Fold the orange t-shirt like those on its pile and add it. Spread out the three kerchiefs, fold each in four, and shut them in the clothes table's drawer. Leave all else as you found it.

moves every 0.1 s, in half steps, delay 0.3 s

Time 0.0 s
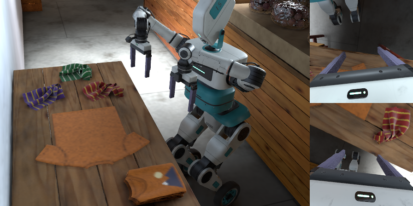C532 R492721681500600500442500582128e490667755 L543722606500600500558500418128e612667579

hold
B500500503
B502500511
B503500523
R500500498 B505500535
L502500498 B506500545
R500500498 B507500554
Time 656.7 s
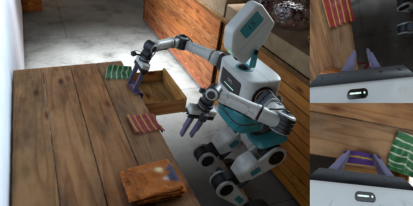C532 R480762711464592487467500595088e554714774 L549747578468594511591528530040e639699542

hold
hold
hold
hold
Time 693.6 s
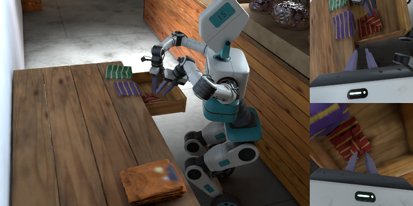C532 R516780735500600500532500595030e549719801 L521749674455585528588537529031e563685581

R496518496498504500494
R494536494498506500492
R498542496500504498500 L500500500
R500536498500502500500
R500530500
R500524502
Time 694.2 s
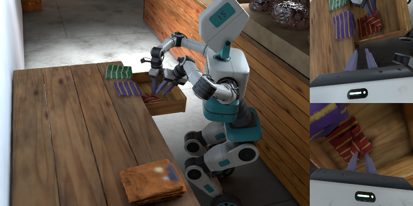C532 R515785734500600500535500594022e549722801 L521749674455585528588537529031e563685581

R500518500
R500514500
R500508500
hold
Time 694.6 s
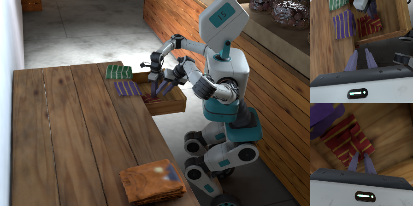C532 R515791734500600500535500594022e549724801 L521749674455585528588537529031e563685581

hold
R500500500500500500490
R500500500500500500490
R500500500500500500490
hold
R500500500500500500496
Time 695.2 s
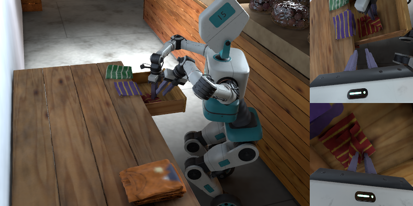C532 R515793734500600500535500594022e549725801 L521749674455585528588537529031e563685581

hold
R500500500500500500497
hold
hold
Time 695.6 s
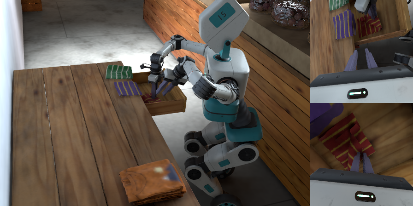C532 R515793734500600500535500594015e549725801 L521749674455585528588537529031e563685581

R500500500500500500494
hold
hold
R500500500500500500495
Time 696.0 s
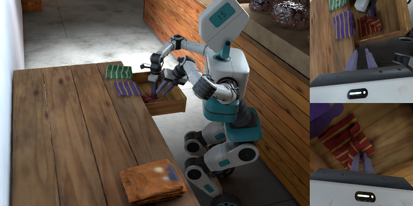C532 R515793734500600500535500594007e549725801 L521749674455585528588537529031e563685581

hold
hold
hold
hold
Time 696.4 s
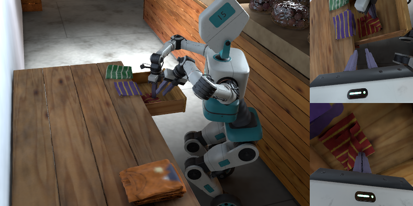C532 R515793734500600500535500594002e549725801 L521749674455585528588537529031e563685581

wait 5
R500496498
R498488496
R495480492
R495474488
R495480488
R498490494
hold
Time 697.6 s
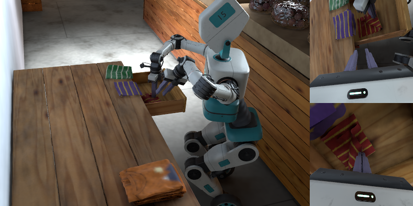C532 R514790733500600500535500594002e548723800 L521749674455585528588537529031e563685581

hold
hold
R499486492
R497472482500500502500
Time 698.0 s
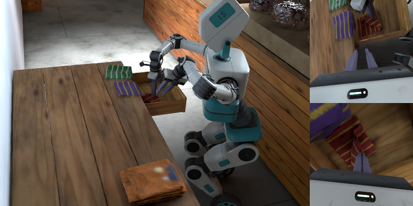C532 R514788732500600500535500594002e548723799 L521749674455585528588537529031e563685581

R492470477498500504500
R492476475498500504500
R490484473498500506500
R490490471498500506500
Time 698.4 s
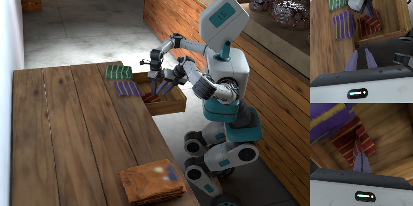C532 R513784729499600500535501594002e547721797 L521749674455585528588537529031e563685581

R487494467498500506500
R485494465497500508500
R485496465497500508500
R483500467497500508500
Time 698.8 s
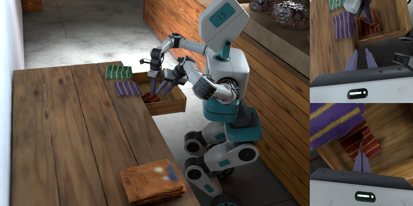C532 R511781723495600498535503594002e544719794 L521749674455585528588537529031e563685581

R484508469497500510500
R486514469495500512500
R484518471495500512500
R482522473497500510500
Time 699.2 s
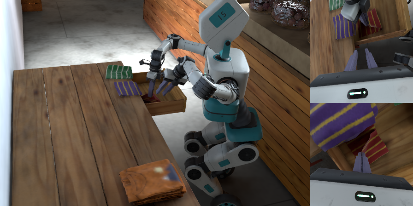C532 R508780715489599496535507593002e542719789 L521749674455585528588537529031e563685581

R480522476497500512500
R478520478495500514500
R476522482495500514500
R479522484495500512500
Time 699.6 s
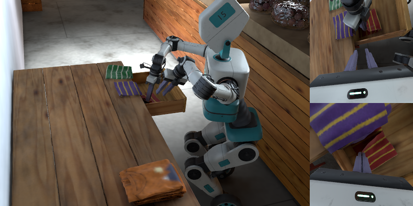C532 R504785708479598493534514593002e540722785 L521749674455585528588537529031e563685581

R487512489
R496504496
hold
R500500500
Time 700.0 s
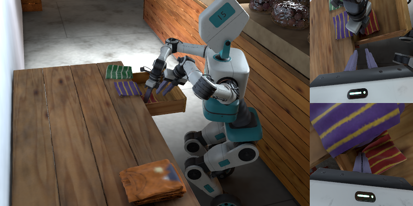C532 R499789705471595490533519593002e540724784 L521749674455585528588537529031e563685581

hold
hold
hold
R500500498500500502510
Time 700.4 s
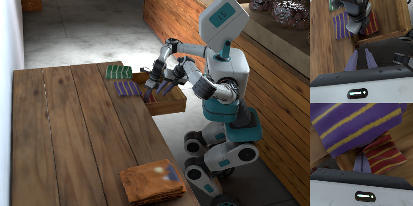C532 R499789705471595490533519593002e540725784 L521749674455585528588537529031e563685581

R498502496500500502520
R498502494500500502500
R500500494498500504522
R500498496
R500496500
R502490502500500502500
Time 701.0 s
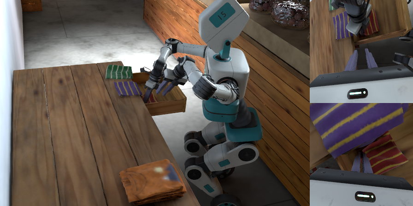C532 R499789704470595490532520593018e539725783 L521749674455585528588537529031e563685581

R504484504500500504500
R508474505498500504500
R511470507498500504500e505480512
R506480506e505480510
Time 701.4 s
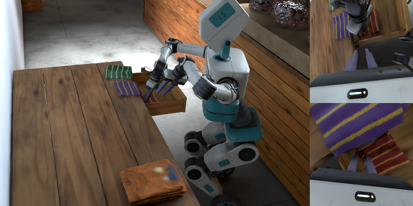C532 R499788704468594490532521592024e540724784 L521749674455585528588537529031e563685581

Re500494500
hold
hold
R502502500
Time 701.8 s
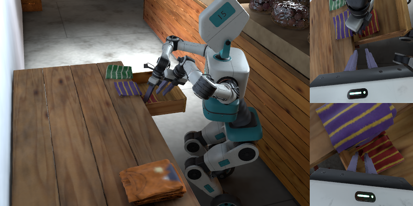C532 R501783705465593489531523592024e541721786 L521749674455585528588537529031e563685581

hold
R505492510502494502510
R512478525506482504500
R515470535508476503519
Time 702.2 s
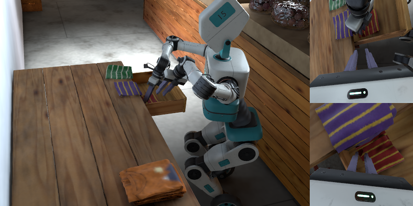C532 R501783705466593489531522592024e541721786 L521749674455585528588537529031e563685581

R515472539508474503500
R513480539508474503513
R511488537510474501500
R509492535512474501508
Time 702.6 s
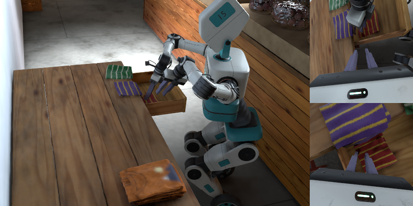C532 R504778711465593489518519597043e544718793 L521749674455585528588537529031e563685581

R507494536512474499500
R505496538510474499509
R505498538510474499500
R502500528508480499500
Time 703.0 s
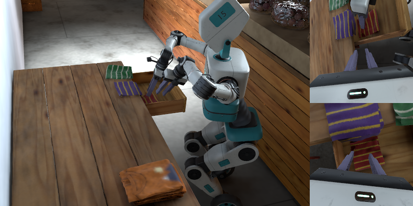C532 R506776718465593488500513599059e548716799 L521749674455585528588537529031e563685581

hold
R500500502502498500500
R500500500
hold
